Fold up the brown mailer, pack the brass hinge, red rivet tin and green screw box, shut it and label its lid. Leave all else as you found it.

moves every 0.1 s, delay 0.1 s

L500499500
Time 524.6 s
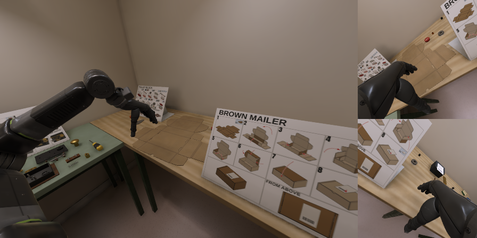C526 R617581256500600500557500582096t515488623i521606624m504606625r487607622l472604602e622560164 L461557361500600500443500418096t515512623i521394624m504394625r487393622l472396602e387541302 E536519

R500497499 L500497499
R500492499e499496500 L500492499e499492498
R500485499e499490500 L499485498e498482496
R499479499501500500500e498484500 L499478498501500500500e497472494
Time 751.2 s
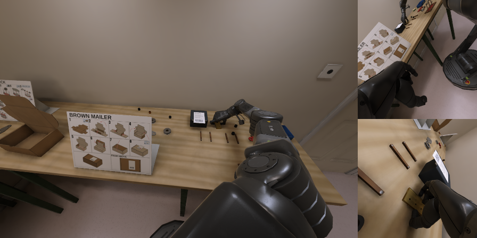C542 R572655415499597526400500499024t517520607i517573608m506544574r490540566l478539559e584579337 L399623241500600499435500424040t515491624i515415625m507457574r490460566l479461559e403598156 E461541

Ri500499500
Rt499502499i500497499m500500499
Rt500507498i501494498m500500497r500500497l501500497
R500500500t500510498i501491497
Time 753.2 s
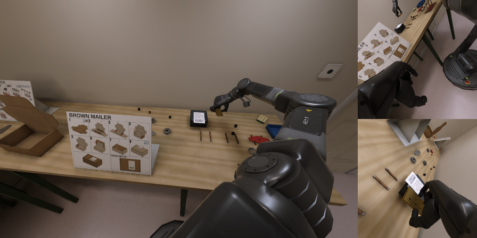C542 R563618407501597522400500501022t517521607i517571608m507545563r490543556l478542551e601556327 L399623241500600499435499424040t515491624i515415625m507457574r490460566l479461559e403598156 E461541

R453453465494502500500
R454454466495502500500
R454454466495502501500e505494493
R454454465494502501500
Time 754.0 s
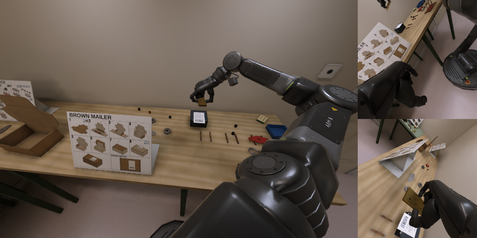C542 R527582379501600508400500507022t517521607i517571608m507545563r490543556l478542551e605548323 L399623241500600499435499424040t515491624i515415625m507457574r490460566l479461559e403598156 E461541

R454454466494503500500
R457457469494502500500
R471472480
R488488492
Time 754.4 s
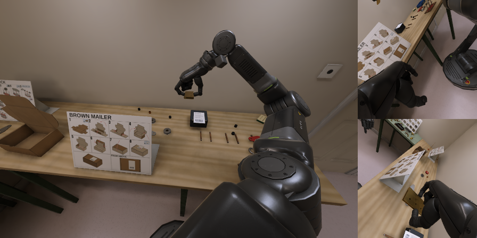C542 R510565365500600501400500509022t517521607i517571608m507545563r490543556l478542551e592560336 L399623241500600499435499424040t515491624i515415625m507457574r490460566l479461559e403598156 E461541

hold
hold
hold
hold
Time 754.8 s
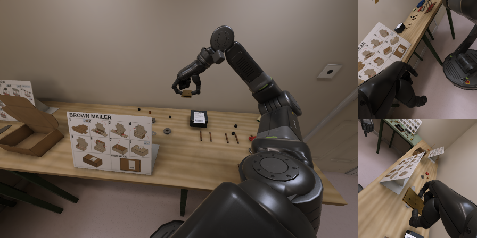C542 R509563365501600500400501510022t517521607i517571608m507545563r490543556l478542551e588561338 L399623241500600499435499424040t515491624i515415625m507457574r490460566l479461559e403598156 E461541

hold
R499500500
R499500500
hold
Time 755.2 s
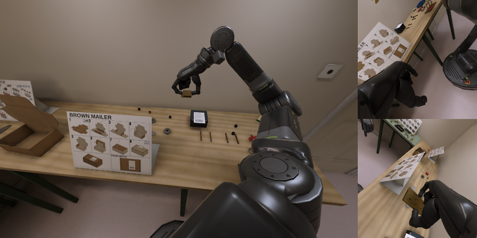C542 R509564365501600500400501510022t517521607i517571608m507545563r490543556l478542551e589561338 L399624241500600499435500424040t515491624i515415625m507457574r490460566l479461559e403598156 E461541

hold
B501501500
B504506500
B509512500
B514519500
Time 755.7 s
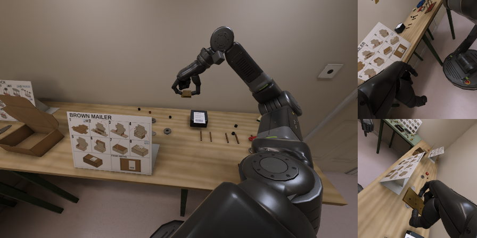C542 R509564365500600500400500510022t517521607i517571608m507545563r490543556l478542551e588561338 L399623241500600499435499424040t515491624i515415625m507457574r490460566l479461559e402598156 E461541

B519525500
B523532501
B527537501
B531542500
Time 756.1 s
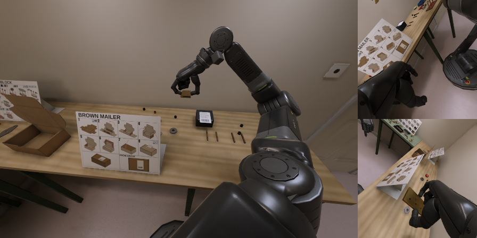C542 R508564364500600500400500509022t517521607i517571608m507545563r490543556l478542551e587561339 L398623241500600499436499424040t515491624i515415625m507457574r490460566l479461559e402598156 E461541

B534546500
B537550501
B539552501
B541556500
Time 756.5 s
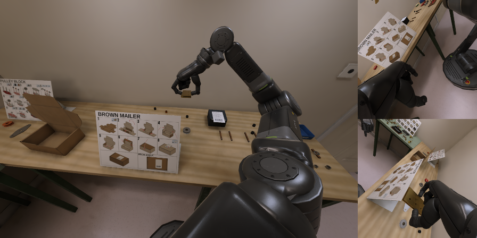C542 R509564365500600500400500510022t517521607i517571608m507545563r490543556l478542551e588561338 L399623241500600499435499424040t515491624i515415625m507457574r490460566l479461559e403598156 E461541

B542557500
B543558501
B543559501
B543559501
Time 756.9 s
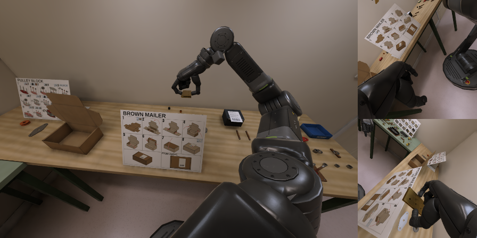C542 R509564365500600500400500509022t517521607i517571608m507545563r490543556l478542551e589561338 L399624241500600499435500424040t515491624i515415625m507457574r490460566l479461559e403598156 E461541

B543558500
B541555501
B539553501
B536549501
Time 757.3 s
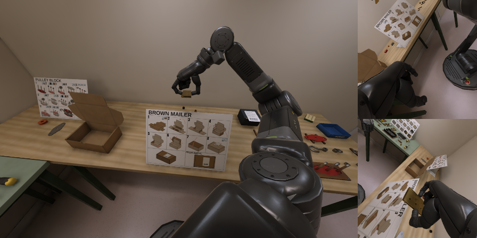C542 R509564365501600500400501510022t517521607i517571608m507545563r490543556l478542551e589561338 L399624241500600499435500424040t515491624i515415625m507457574r490460566l479461559e403598156 E461541

B534546500
B530541500
B527536500
B523531500
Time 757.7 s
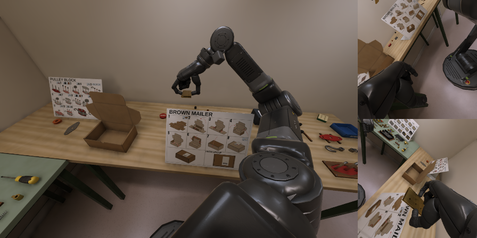C542 R509564365501600500400501510022t517521607i517571608m507545563r490543556l478542551e587561338 L399624241500600499435500424040t515491624i515415625m507457574r490460566l479461559e402598156 E461541

B518525500
B513518501
B508511501
B504505500
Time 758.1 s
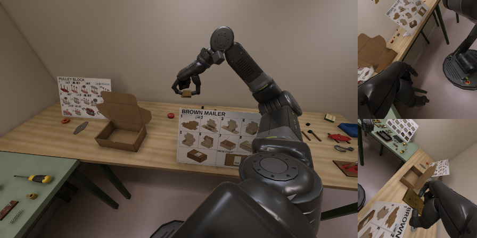C542 R510564365501600500400501509022t517521607i517571608m507545563r490543556l478542551e590561338 L400624241501600499435500424040t515491624i515415625m507457574r490460566l479461559e405598156 E461541

hold
hold
hold
hold
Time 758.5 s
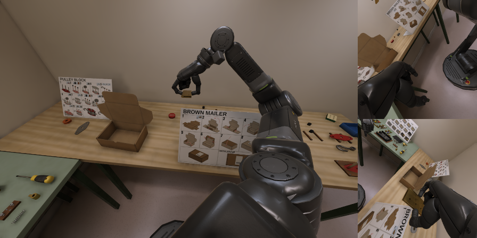C542 R509564365501600500400501510022t517521607i517571608m507545563r490543556l478542551e589561338 L399623241500600499435500424040t515491624i515415625m507457574r490460566l479461559e403598156 E461541

hold
hold
hold
hold
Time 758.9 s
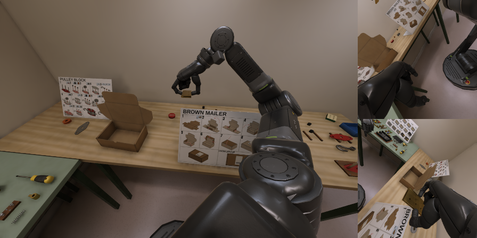C542 R509564365501600500400501510022t517521607i517571608m507545563r490543556l478542551e589561338 L399624241500600499435500424040t515491624i515415625m507457574r490460566l479461559e403598156 E461541

R472505504504501499500
R443512507509503499500
R425516508511503499500
R425516509511504499500
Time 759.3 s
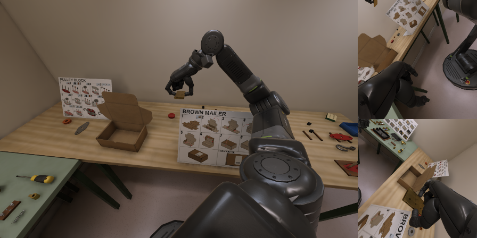C541 R499566366501600505401501511022t517521607i517571608m507545562r490543556l478542551e579564344 L399623241500600499435499424040t515491624i515415625m507457574r490460566l479461559e402598156 E461541

R426519509510504499500
R430523508510503499500
R432529508508502500500
R435534508507502500500
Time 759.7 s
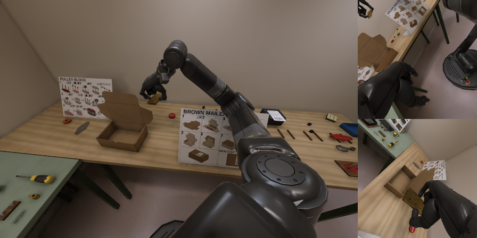C542 R471575370504598518401501516022t517521607i517571608m507545562r490543556l478542551e557569351 L399624241500600499435499424040t515491624i515415625m507457574r490460566l479461559e404598156 E461541

R440541508505501500500
R443546507
R446550507502500501500
R448552507
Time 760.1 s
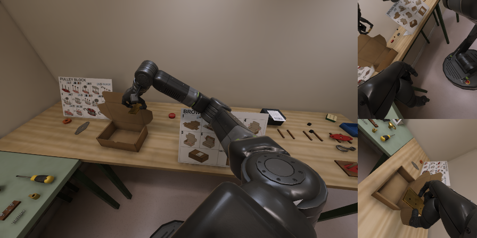C542 R446590373505597524402501517022t517521607i517571608m507545562r490543556l478542551e537576350 L399624241500600499435500424040t515491624i515415625m507457574r490460566l479461559e404598156 E461541

R449553507
R449553507
R449553507
R453549507
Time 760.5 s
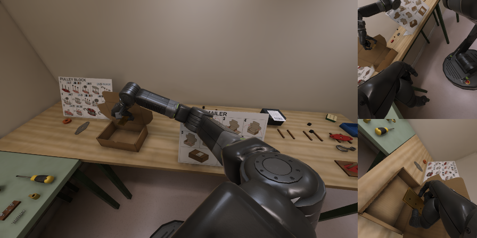C542 R425612376505597525402501518022t517521607i517571608m507545562r490543556l478542551e520583345 L399624241500600499435500424040t515491624i515415625m507457574r490460566l479461559e404598156 E461541

R470533504
R489512501
R500499501
hold
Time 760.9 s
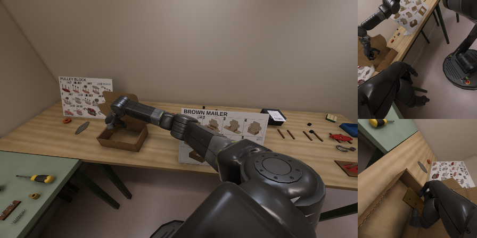C542 R413626378505597525402500518022t517521607i517571608m507545562r490543556l478542551e508585339 L400624241500600499435500424040t515491624i515415625m507457574r490460566l479461559e404598156 E461541

hold
R501516500e499503499
R501533500
R503544500
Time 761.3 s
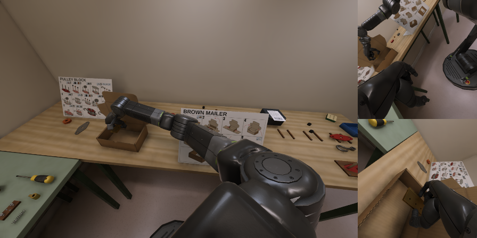C542 R412627379504597526402500518022t517521607i517571608m507545562r490543556l478542551e507585339 L399624241500600499435500424040t515491624i515415625m507457574r490460566l479461559e404598156 E461541

R502543500
R502542500
R501540499
R502529499
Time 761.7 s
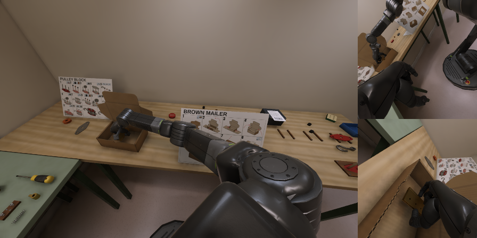C542 R412646379504597525402500518022t517521607i517571608m507545562r490543556l478542551e506591334 L400624241500600499435500424040t515491624i515415625m507457574r490460566l479461559e404598156 E461541

R501516499
R501505500
hold
hold
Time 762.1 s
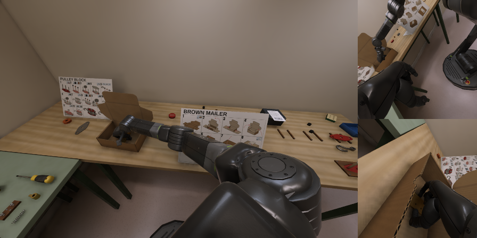C541 R412654379504597526402499518022t517521607i517571607m507545562r490543556l478542551e504594332 L400624241500600499435500424040t515491624i515415625m507457574r490460566l479461559e404598156 E461541

hold
E506499
E523498
E550496
E582494
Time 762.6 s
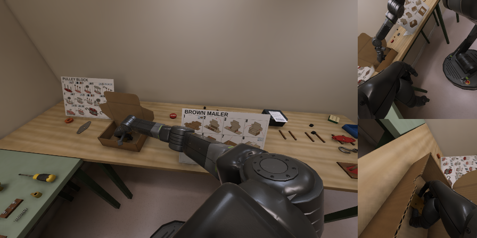C541 R416654381505597526402499520022t517521607i517571607m507545562r490543556l478542551e506594332 L400624243500600499434500425040t515491624i515415625m507457574r490460566l479461559e402598158 E462541

E612492
E636491
E654490
E665489
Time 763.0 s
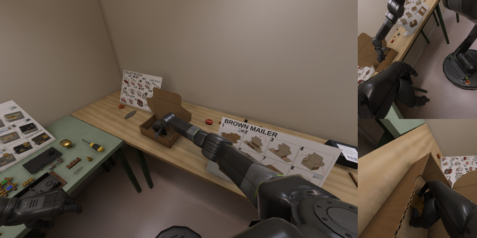C540 R482654403514597522418499557022t517521607i517571607m507545562r490543556l478542551e546595322 L413624283500600499409500458040t515491624i515415625m507457574r490460566l479461559e381599204 E486539

E669488
Rt501508498 E663489
E650490
E630491
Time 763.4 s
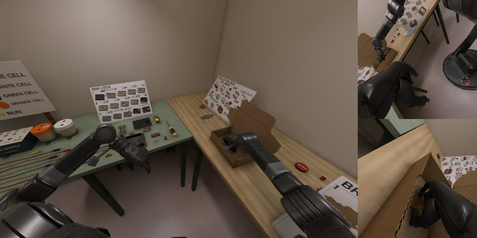C537 R597655375525597507474499597022t517521607i517571607m507545562r490543556l478542551e594595272 L467625328500600499403500526040t515491624i515415625m507457574r490460566l479461559e392600288 E526537

E603493
E571495
hold
hold
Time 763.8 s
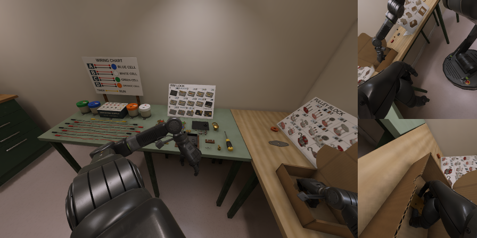C535 R653656313526597495523499597022t517521607i517571607m507545562r490543556l478542551e602596224 L516626333499600500427500568040t515491624i515415625m507457574r490460566l479461559e431600333 E554535

hold
hold
hold
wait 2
R500499499500500500500
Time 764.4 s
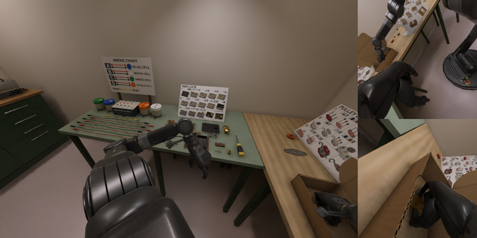C535 R658656304525597493529499596022t517521607i517571607m507545562r490543556l478542551e601596218 L523626332499600500431500573040t515491624i515415625m507457574r490460566l479461559e438601337 E557534

hold
hold
hold
R500498499
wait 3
R500499499t501507498i501492497
Rt500503499i500497499
Rt500499500i500501500
hold
Rt500498500i500502500
Rt499497500i500502500
Rt499495501i500505500m500500501r500500501l500500501
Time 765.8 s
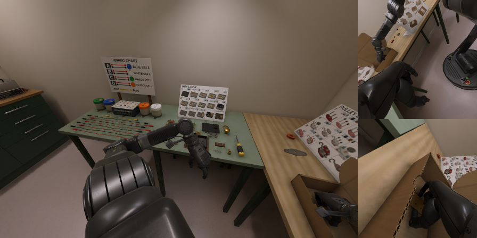C535 R658656304525597493529499596025t517519607i517573607m507545562r490543556l478542551e601596218 L522626332499600500431500573040t515491624i515415625m507457574r490460566l479461559e437601337 E557534

Rt499496500i499505500m500499505r500500503l500499504
Rt499498500m500499506r500499503l500499503
Rm500500506r500498507l501498505
R499497498m500500506l500500503
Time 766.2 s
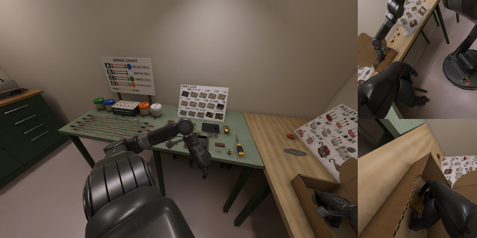C535 R658656304525597493529499596031t516515607i516578607m507544568r490542559l478541554e601596218 L522626332499600500431500573040t515491624i515415625m507457574r490460566l479461559e437601337 E557534

R499479498m500500505r500500504l500500503
R500457498m500500504r500500502l500500502
R501441499500501500500r500500502
R499438497
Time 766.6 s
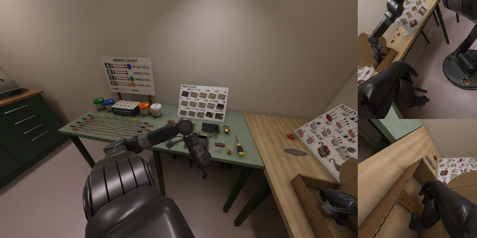C535 R658645304525596493529499596031t515515607i516578607m507544574r490541565l478540558e603594215 L522626332499600500431500573040t515491624i515415625m507457574r490460566l479461559e437601337 E557534

R497437489500500501500l501500501
R494436479
R492436469500499502500e517481468
R490438463l500499501e516480466
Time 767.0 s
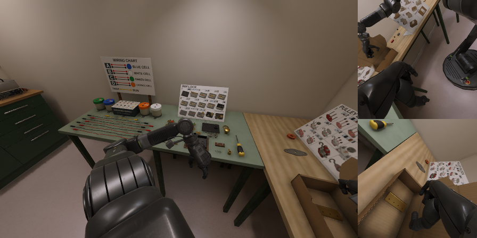C535 R656620299525597493529499596031t515515607i516578607m507544574r490541566l479540559e609587209 L522626332499600500431500573040t515491624i515415625m507457574r490460566l479461559e437601337 E557534

R489438459500500502500e514479466
R488440459500500503500
R488438459500499503500
R488439457500499503500
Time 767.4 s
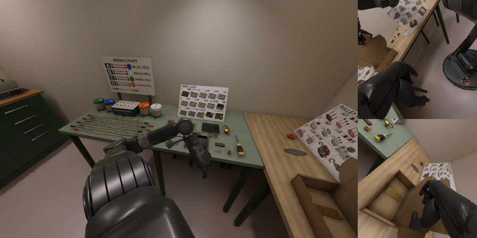C535 R652596283522597494528500596031t515515607i516578607m507544574r490541566l479539560e615580196 L522626332499600500431500573040t515491624i515415625m507457574r490460566l479461559e437601338 E557534

R488445453501499503500
R487451448501499504500
R486459440501498505500
R485468435501498506500
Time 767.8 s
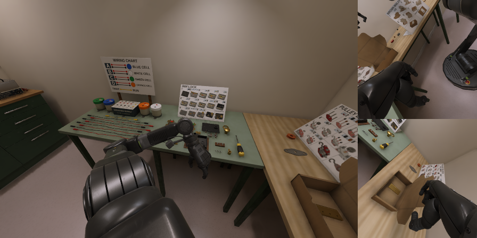C535 R647575264519598495527500596031t515515607i516578607m507544574r490541566l479539560e617572183 L522626332499600500431500573040t515491624i515415625m507457574r490460566l479461559e437601337 E557534

R484479431501498507500
R484487429501498508500
R484492427501498508500e479496437
R484495427502498508500
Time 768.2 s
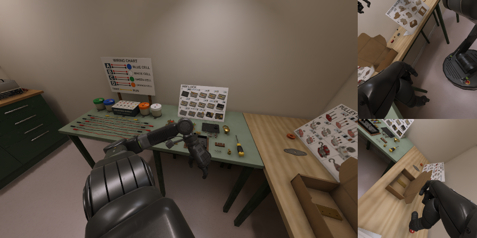C535 R640567234510599497524500597031t515515607i516578607m507544574r490541566l479539560e612569157 L522626332499600500431500573040t515491624i515415625m507457574r490460566l479461559e437601338 E557534

R483496427502497508500
R484496431502497508500
R490497453
R496498480
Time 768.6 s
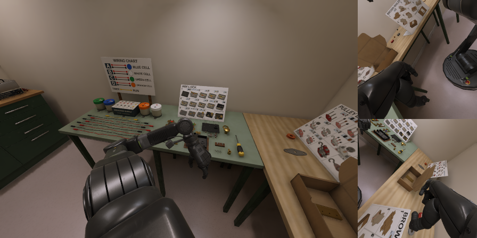C535 R634565208501600500521499598031t515515607i516578607m507544574r490541566l479539560e598565134 L522625332499600500431500573040t515491624i515415625m507457574r490460566l479461559e438601338 E557534

hold
hold
hold
hold
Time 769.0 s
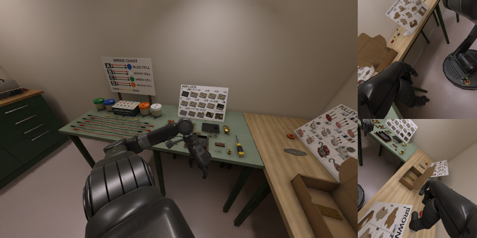C535 R633565208500600500521500598031t515515607i516578607m507544574r490541566l479539560e598564133 L522626332499600500431500573040t515491624i515415625m507457574r490460566l479461559e437601338 E557534

hold
R500499499
R500499499
hold
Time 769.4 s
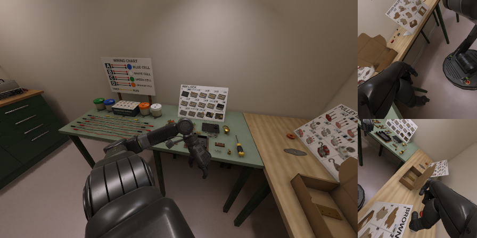C535 R633565207500600500521500598031t515515607i516578607m507544574r490541566l479539560e598564133 L522626332499600500431500573040t515491624i515415625m507457574r490460566l479461559e438601338 E557534

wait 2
Rt501500501i500501502
Rt502497507i499506509
Rt502488514i498516516
Rt500479515i499519514
Rt498477508i500518506
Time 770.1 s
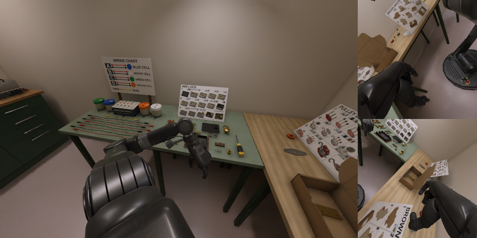C535 R633565207500600500521500598039t517511615i515586618m507544574r490541566l479539560e598564133 L522626332499600500431500573040t515491624i515415625m507457574r490460566l479461559e437601338 E557534

Rt499485502i501510501
Rt499494499i501505499
Rt499497500
hold
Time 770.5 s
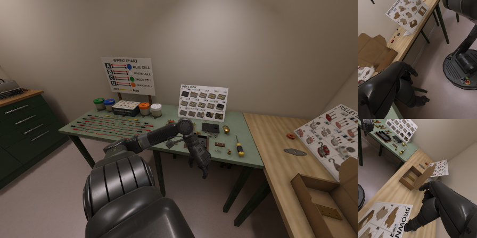C535 R633565207500600500521500598070t516489623i515605624m507544574r490541566l479539560e598564133 L522626332499600500431500573040t515491624i515415625m507457574r490460566l479461559e437601338 E557534

B501501500
B504506503
B510514509
B518524516
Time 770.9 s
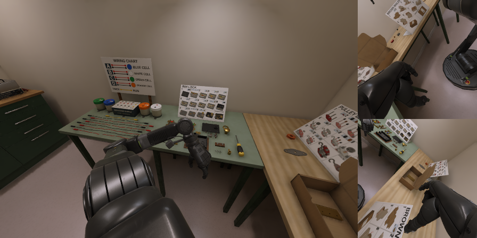C535 R633565207500600500521500598072t515487623i515605623m507544574r490541566l479539560e598564134 L522625333499600500431499573040t515491624i515415625m507457574r490460566l479461559e438601339 E557534

B525534521
B531543526
B535549529
B538553532
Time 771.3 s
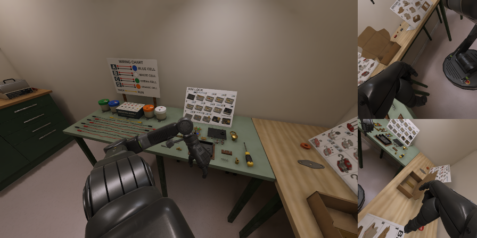C535 R633566209500600500521500598072t515487623i515605623m507544574r490541566l479539560e598565135 L522626334499600500431499573040t515491624i515415625m507457574r490460566l479461559e437601340 E557534

B538554533
B538554534
B538553533
B535550531
